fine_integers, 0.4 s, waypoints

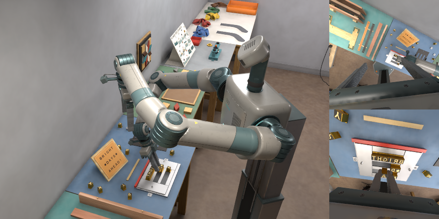R 395 -243 76, -32 21 -92, -55 -83 0, 19. L 569 -103 544, 0 0 -100, 0 -100 0, 128. Base. Camera 729 989 1359, -23 -79 -57, -96 26 3
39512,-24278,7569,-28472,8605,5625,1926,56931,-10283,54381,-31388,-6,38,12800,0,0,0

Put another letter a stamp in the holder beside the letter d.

39496,-24236,6093,-28534,8466,5543,27,56913,-10284,54395,-31399,-6,26,12800,5,-6,-1
